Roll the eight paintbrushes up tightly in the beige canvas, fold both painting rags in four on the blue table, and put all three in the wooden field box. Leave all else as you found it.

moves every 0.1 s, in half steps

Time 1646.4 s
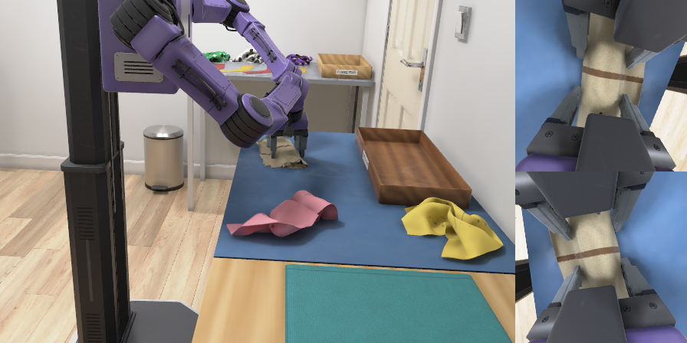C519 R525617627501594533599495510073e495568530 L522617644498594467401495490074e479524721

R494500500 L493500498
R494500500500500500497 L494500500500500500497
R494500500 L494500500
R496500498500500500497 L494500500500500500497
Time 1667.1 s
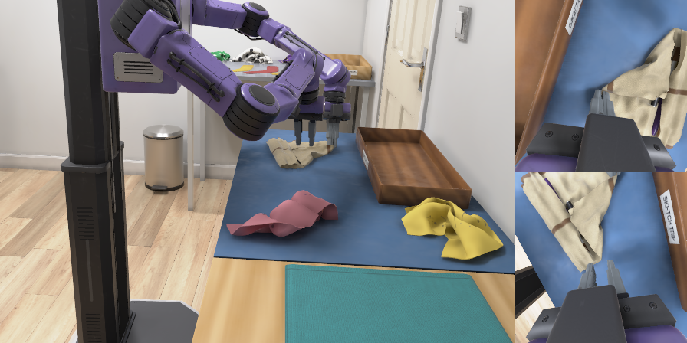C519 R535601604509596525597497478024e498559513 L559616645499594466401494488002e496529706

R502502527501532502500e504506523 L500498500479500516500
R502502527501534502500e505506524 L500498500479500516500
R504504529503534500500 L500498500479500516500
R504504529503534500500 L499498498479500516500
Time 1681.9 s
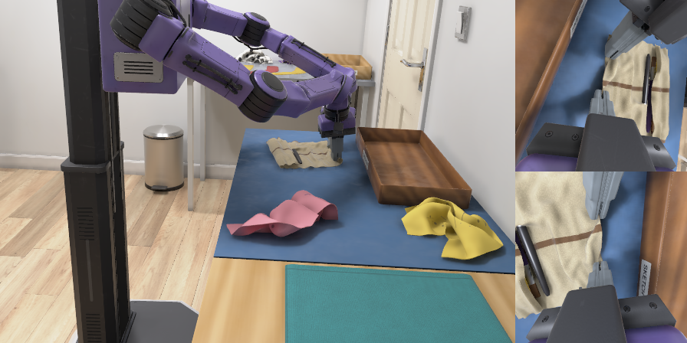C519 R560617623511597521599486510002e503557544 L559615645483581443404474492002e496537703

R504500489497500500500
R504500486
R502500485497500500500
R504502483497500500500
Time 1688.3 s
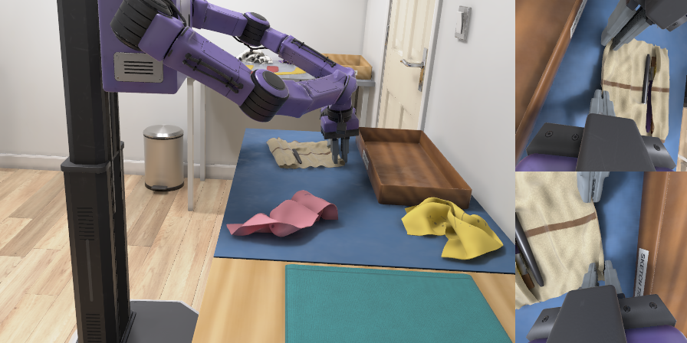C519 R561617617511598517599487510017e504556542 L559615645483581443404474492002e496537703

R497484497498498501500e497502497
R493476498
R486472496497498503500
R479472497495500504500
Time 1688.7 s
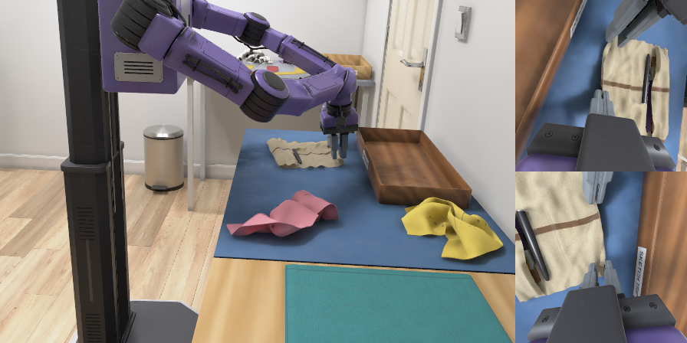C519 R560613617510598516599488511017e504556541 L559615645483581443404474492002e496537703

R473474497495500504500
R468478496495500504500
R463480497495498504500
R462484499495498504500e498504489
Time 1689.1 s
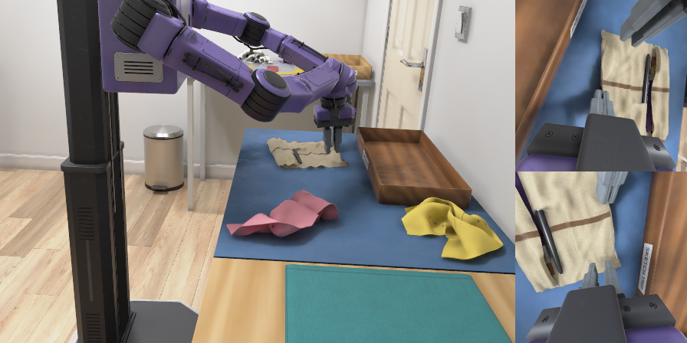C519 R554609616508599513599490512017e504555539 L559615645483580443404474492002e496537703

R460488497495498504500e496506490
R459494499495500504500e496506490
R459496499495500504500e496506490
R457498500497500505500
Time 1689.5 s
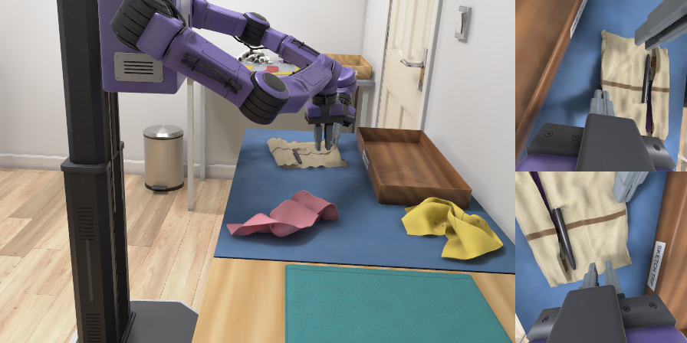C519 R548608616506599511599492512017e504556537 L559615645483581443404474492002e496537703

R459500499497498505500
R459502499495498504500
R457506500495498504500
R459508501495500504500e495508497
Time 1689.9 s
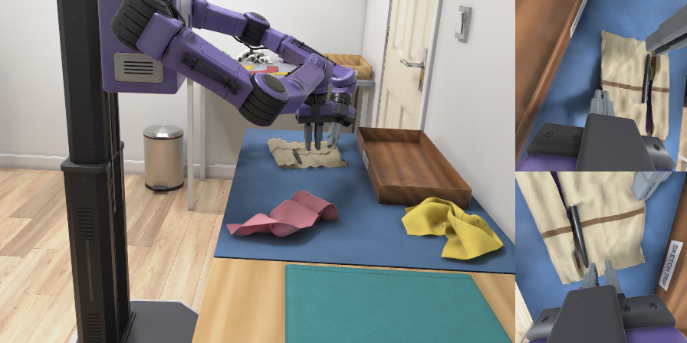C519 R541608616504600509599495513017e504557535 L559615645483581443404474492002e496537703

R463510500494500505500e493510501
R467512499495498507500
R479512500
R487510501497498503500
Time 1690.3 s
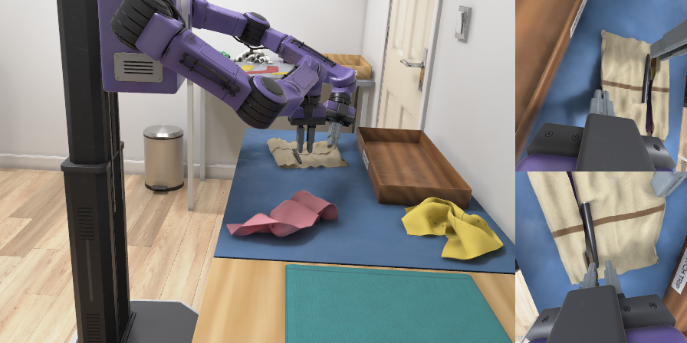C519 R536610616501600506599498514017e503558535 L559615645483581443404474492002e496537703

R494506500497500503500
hold
hold
hold
R499504498
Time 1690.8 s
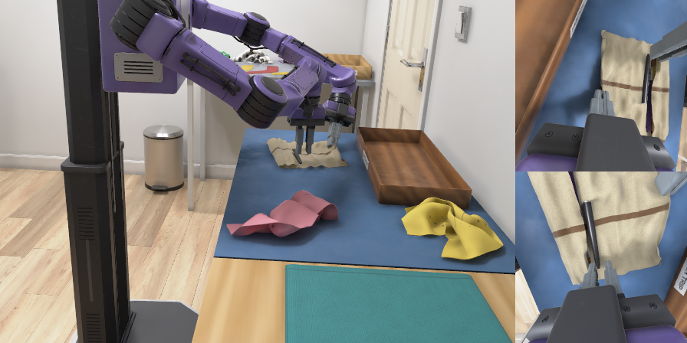C519 R535611616500600505599499514017e503558535 L559615645483581443404474492002e496537703

R497508497500500503500
R496512495501500504500
R496516495501500507500
R496518495502500509500
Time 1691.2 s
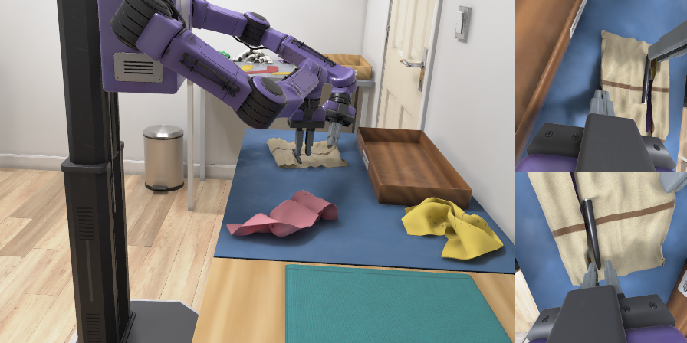C519 R535612615498600505599501514017e502559535 L559615645483581443404474492002e496537703

R497520497501500510500
R500520497
R502520499
R502518499e493512504
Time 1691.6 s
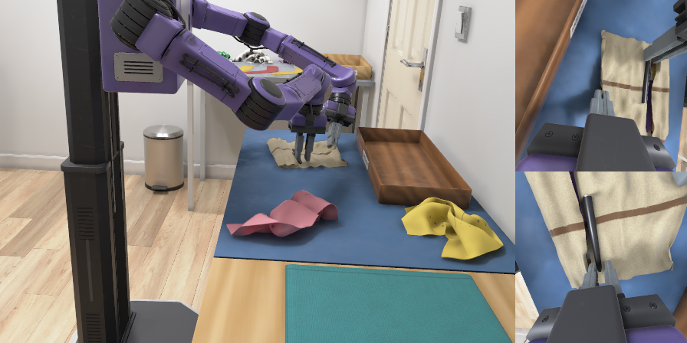C519 R534615615494600506599505514017e502559536 L559615645483581443404474492002e496537703

R500514500
R500508500
hold
hold
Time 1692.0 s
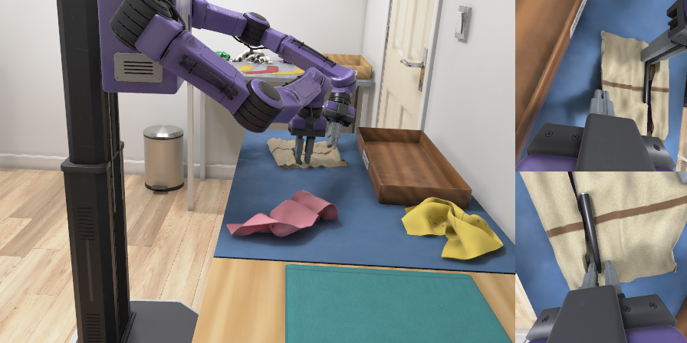C519 R534617615494600506599506514017e501561536 L559615645483581443404474492002e496537703

hold
hold
hold
hold
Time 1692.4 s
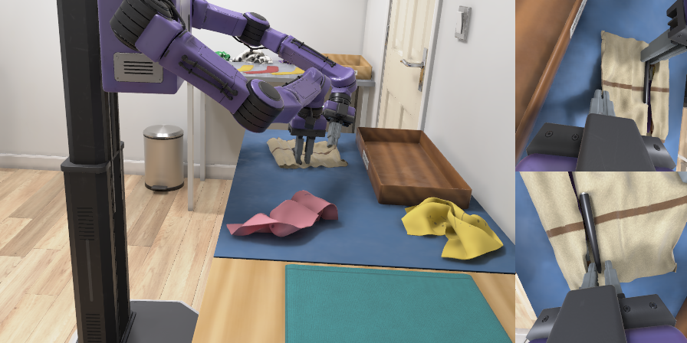C519 R534617615494600506599506514017e501561536 L559615645483581443404474492002e496537703

hold
R502502499499500498496
R502502499500500497500
R503502500500500497497
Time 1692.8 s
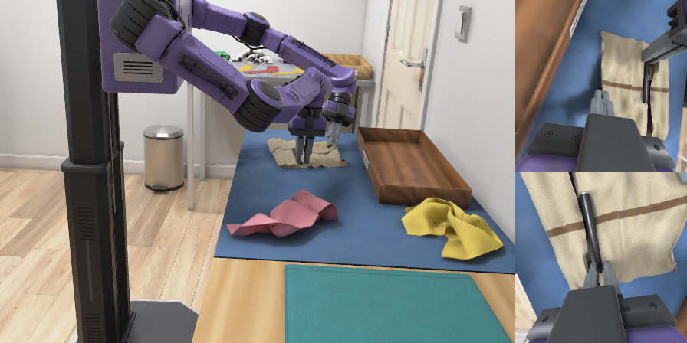C519 R534617615494600505599505514013e501561536 L559615645483581443404474492002e496537703

R502502499
R500502500500500497497
hold
R499504498500500500497
